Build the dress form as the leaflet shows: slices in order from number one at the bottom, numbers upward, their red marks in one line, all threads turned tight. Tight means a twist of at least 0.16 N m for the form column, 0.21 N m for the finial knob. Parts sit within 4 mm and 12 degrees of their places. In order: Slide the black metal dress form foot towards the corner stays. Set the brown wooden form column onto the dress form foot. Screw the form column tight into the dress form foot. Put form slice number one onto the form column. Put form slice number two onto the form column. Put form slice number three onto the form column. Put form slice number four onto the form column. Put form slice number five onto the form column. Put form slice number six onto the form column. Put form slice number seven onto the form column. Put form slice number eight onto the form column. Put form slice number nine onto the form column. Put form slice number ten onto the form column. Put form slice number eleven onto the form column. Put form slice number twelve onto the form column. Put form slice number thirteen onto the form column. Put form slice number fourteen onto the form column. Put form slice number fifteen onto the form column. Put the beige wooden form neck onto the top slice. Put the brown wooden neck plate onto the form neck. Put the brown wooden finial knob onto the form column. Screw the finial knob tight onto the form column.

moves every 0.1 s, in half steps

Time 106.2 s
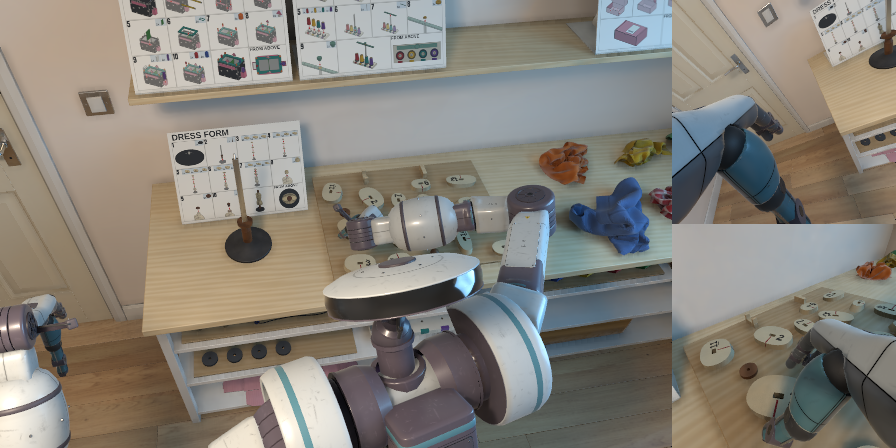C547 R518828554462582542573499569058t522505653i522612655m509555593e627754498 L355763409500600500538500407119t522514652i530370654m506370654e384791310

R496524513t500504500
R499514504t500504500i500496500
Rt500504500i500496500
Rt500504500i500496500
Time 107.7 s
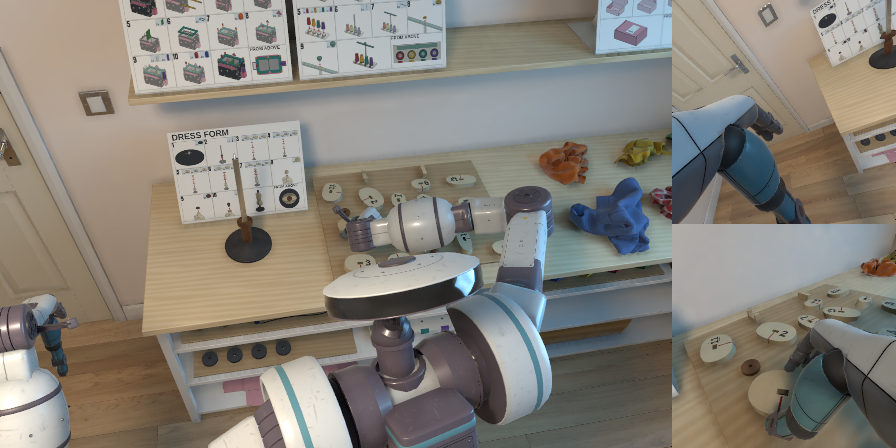C547 R518829556461582542572499570043t521515653i521601655m509554586e627755498 L355763409500600500538500407119t522514652i530370654m506370654e384791310

R487410500500490500500m500500496e513456500
R472402497500484500500e510452501
R451400494500476500500m500500496e503454503
R437404493500470500500e496454505
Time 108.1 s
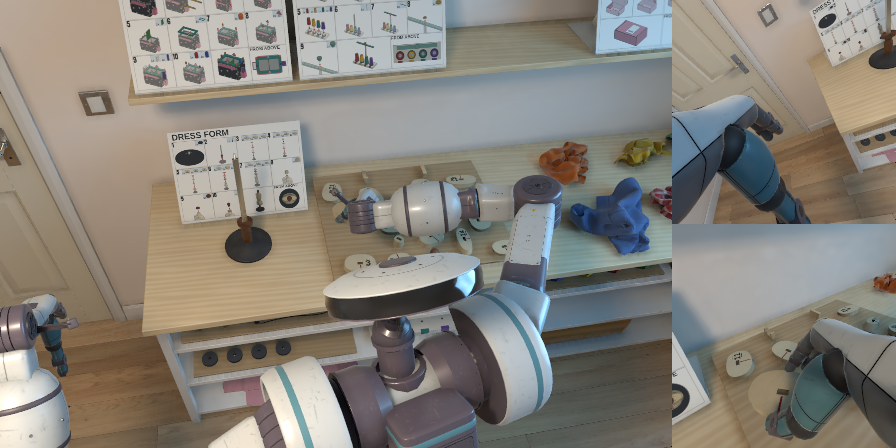C547 R512809555456582537564499577043t521515653i521601655m509554582e629745498 L355763409500600500538500407119t522514652i530370654m506370654e384791310

R430404493500466500500e492454506
R428404495500462500500m500502498e490454505
R429406493498460499500e492456504
R429406493499458502500e489456502
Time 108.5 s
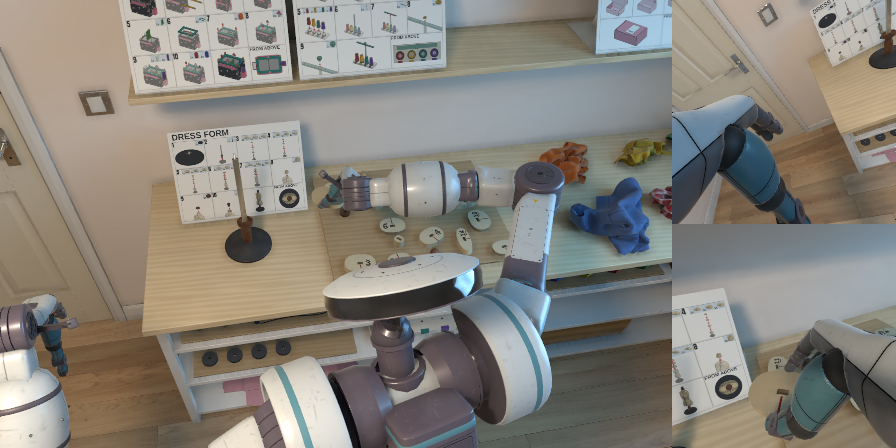C547 R498792553450582527545498589044t521515653i521601655m509555579e627735500 L355763409500600500538500407119t522514652i530370654m506370654e384791310

R428404495499456502500e491456501
R428404495499456502500e484460503
R428404495499458502500e477460505
R426408494499458502500e473458506
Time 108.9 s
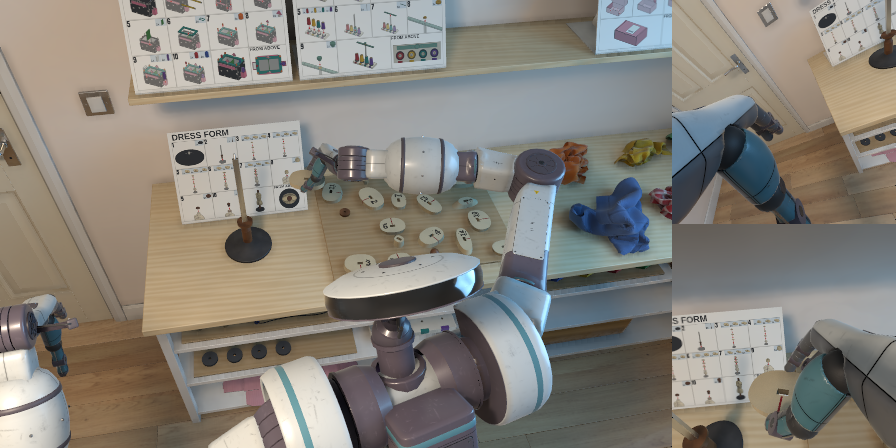C547 R481770551444583508512499599044t521515653i521601655m509556578e623727501 L355763409500600500538500407119t522514652i530370654m506370654e384791310

R426402494499460502500
R426402494499462502500
R426406494499466502500
R428408495501470503500e444466509
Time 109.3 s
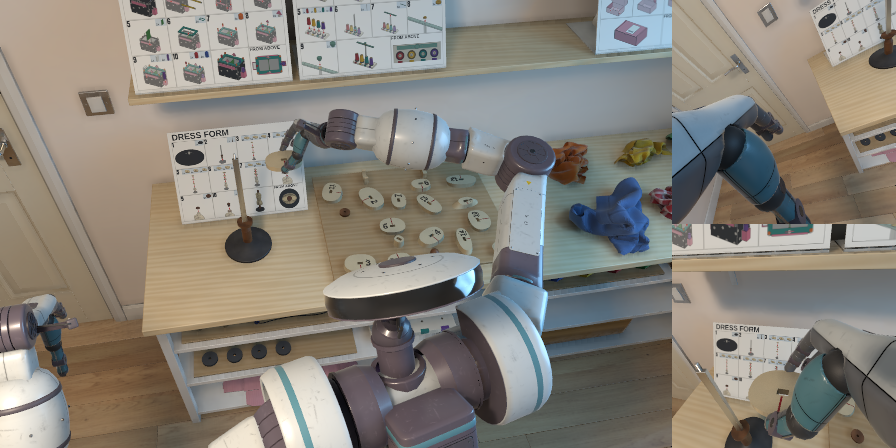C547 R467752549444582493487499599044t521515653i521601655m509556578e614718502 L355763409500600500538500407119t522514652i530370654m506370654e384791310

R436420495501478503500e447462506
R449436495499484502500
R472464497
hold
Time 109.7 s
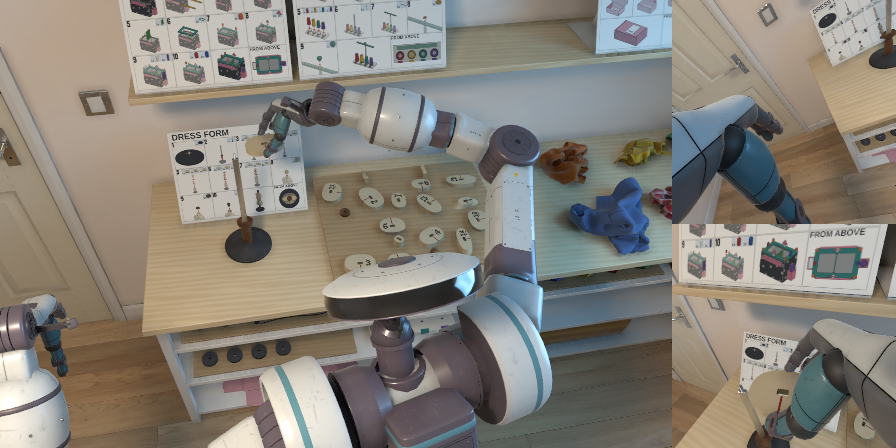C547 R455736547445582485472499596044t521515653i521601655m509556578e604712503 L355763409500600500538500407119t522514652i530370654m506370654e385791310

hold
hold
R470500494
R439500488502500501500
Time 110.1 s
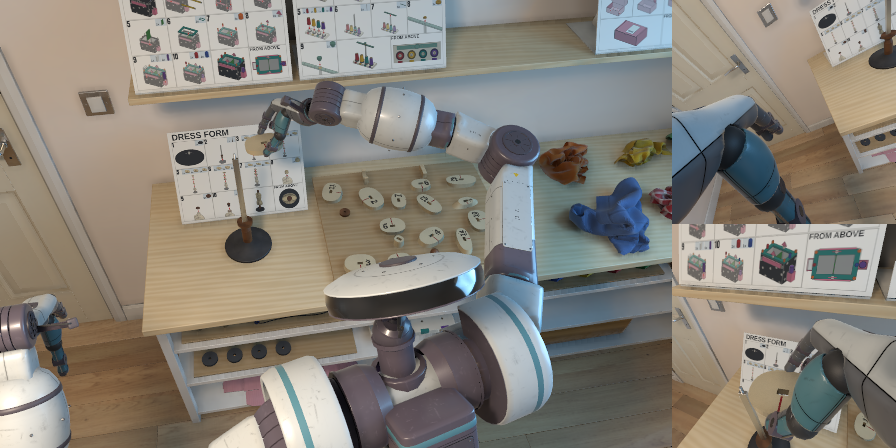C547 R454736547444582485472499596044t521515653i521601655m509556578e603713504 L356763409500600500538500407119t522514652i530370654m506370654e385791310

R419502483e432492507
R422502486502500501500e433492505
R439504488e444492502
R457508490
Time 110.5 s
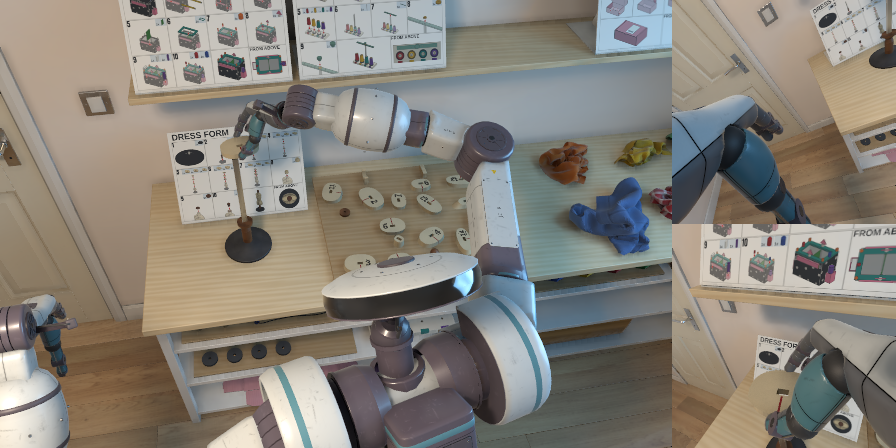C547 R438737544445582485472498596044t521515653i521601655m509556578e589711505 L355763409500600500538500407119t522514652i530370654m506370654e384791310

R478514497
R490520499
R497526501
R500530500
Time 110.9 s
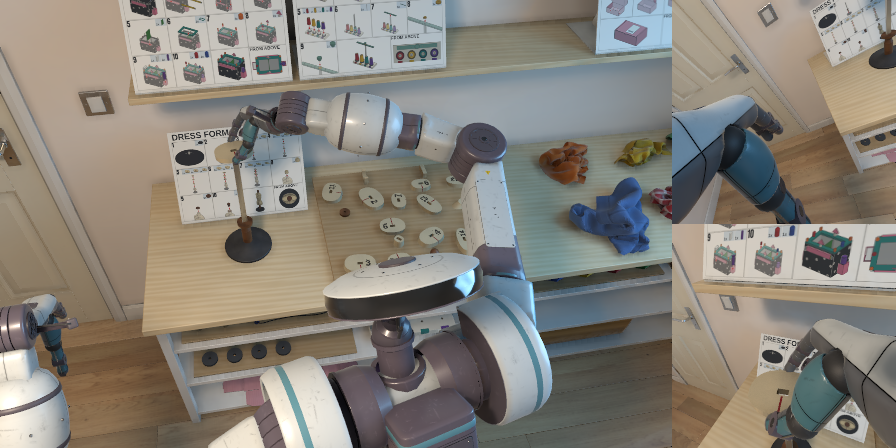C547 R435741544444582486472498596044t521515653i521601655m509556578e586713505 L355763409500600500538500407119t522514652i530370654m506370654e384791310

R501530498
R500532500
R500550500e505520504
R500572500e507532504
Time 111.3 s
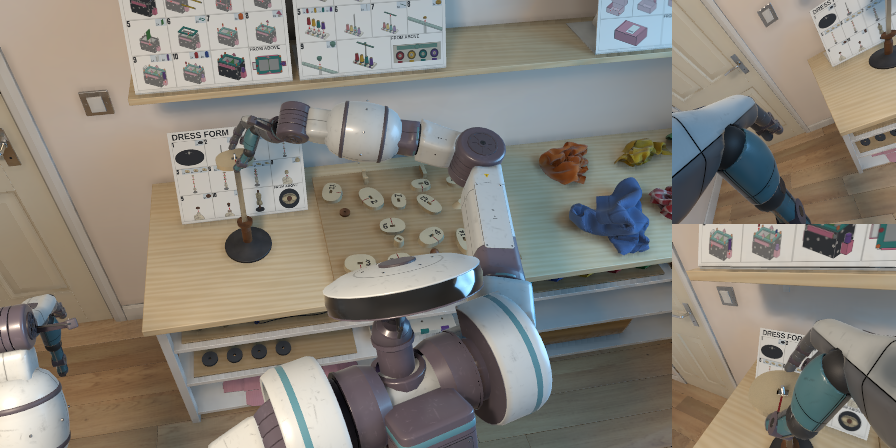C547 R434746543444582486472498596044t521515653i521601655m509556578e586717506 L355763409500600500538500407119t522514652i530370654m506370654e384791310

R500594500e504540506
R500608500e506554506
R500612500e504558506
R501612498e501558504
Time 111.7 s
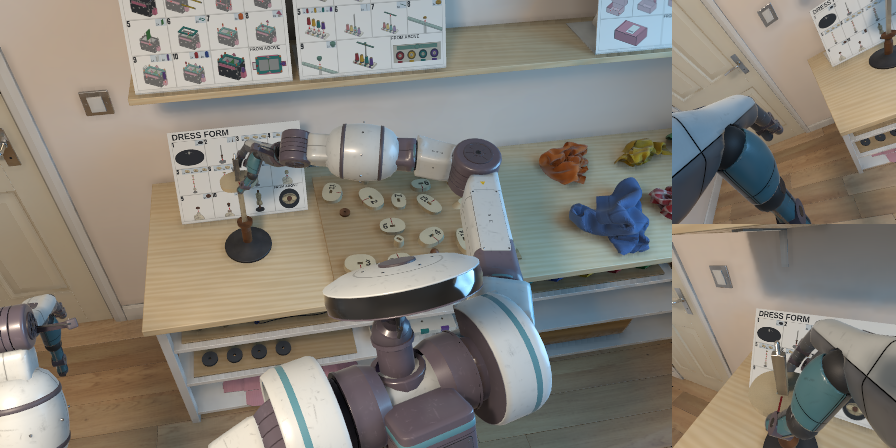C547 R434767544444582486472498596044t521515653i521601655m509556578e587727507 L355763409500600500538500407119t522514652i530370654m506370654e384791310

R501612498e501556503
R501612498t500515499i502485499e497560501
R501612498e496562501
R501608498e496562499
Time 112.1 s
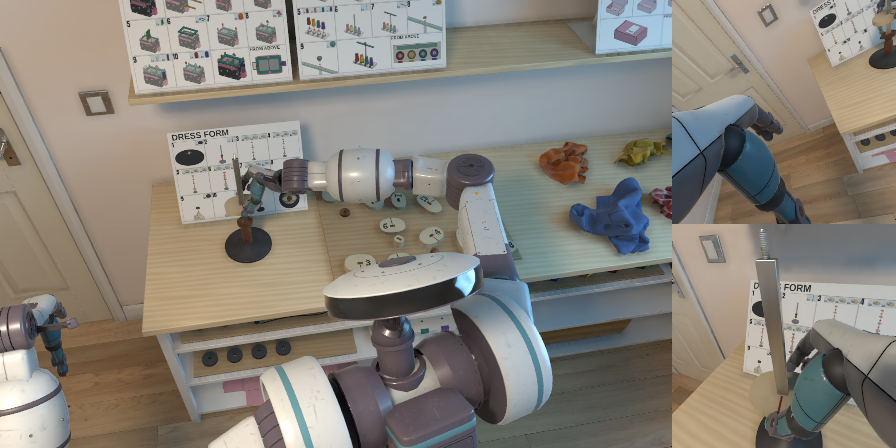C547 R434793543444582485472498596044t521515653i521602655m509556578e587739508 L355763409500600500538500407119t522514652i530370654m506370654e385791310

R500582500e494550498
R500548500e499532497
R501522498e498510499
R501508498500500500500e500502500
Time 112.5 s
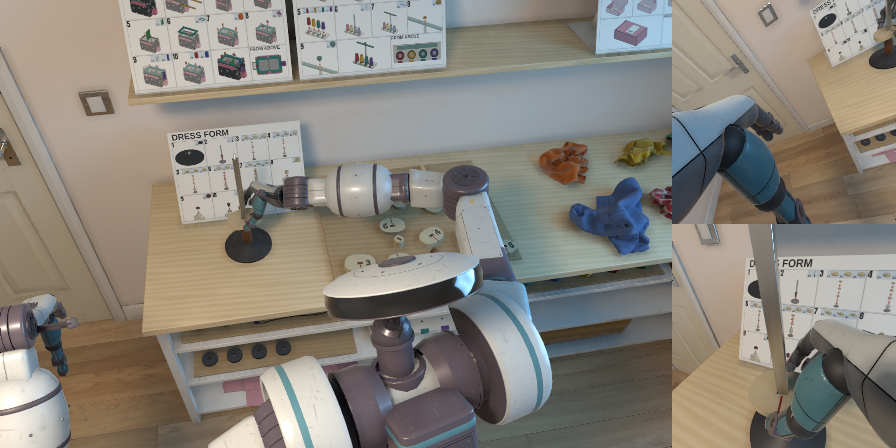C547 R434805544444582486472498596044t521515653i522602655m509556578e586747507 L355763409500600500538500407119t522514652i530370654m506370654e384791310

hold
hold
Rt500511499i501488499
R501504498t500504500i500496500
Rt500499500i500501500
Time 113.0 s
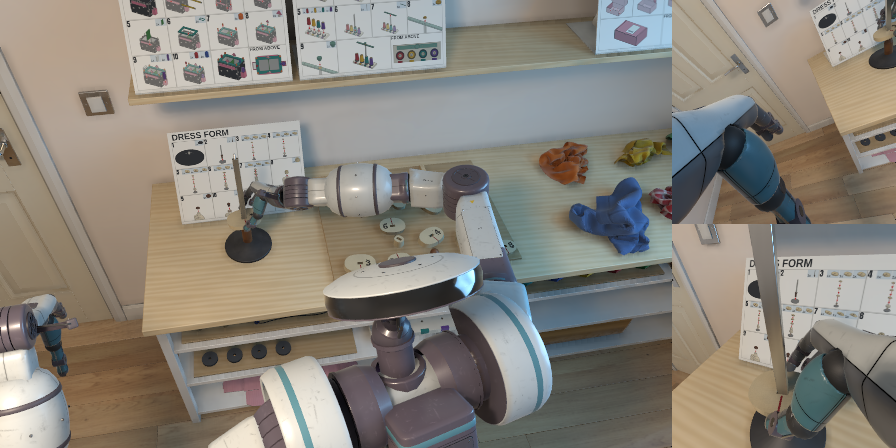C547 R434805543444582485472498596044t521515653i521603655m509556578e586746507 L355763409500600500538500407119t522514652i530370654m506370654e384791310

R504498501
R521476507t500499500
R544454513500504500500t500499500i501500500
R575454521500514500500t500497500i500502500e565474496
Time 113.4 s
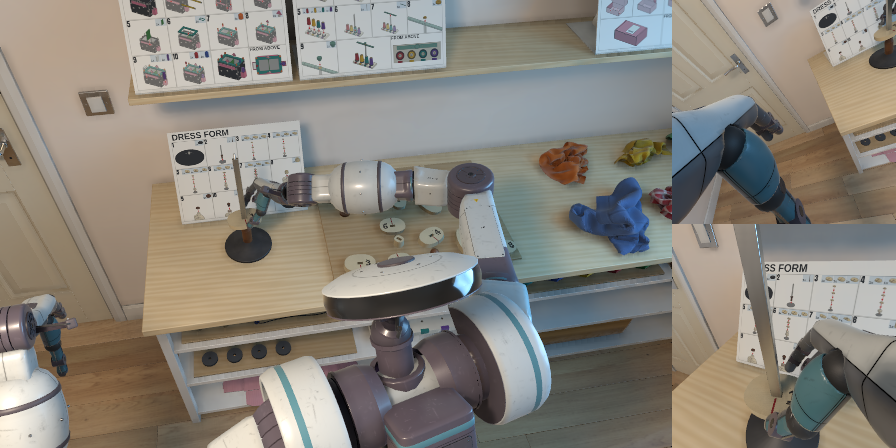C547 R439801545444582486473498596046t521514653i522604655m509556578e590744507 L355763409500600500538500407119t522514652i530370654m506370654e384791310

R598470529500524500500t500493500i500506500m500499506e578484493
R609486534500532500500t500490500i500509500m500497509e582496489
R610502537498540499500t500489500i500510500m500499510e572506488
R611514541498546499500i500506500m500500507e561512487
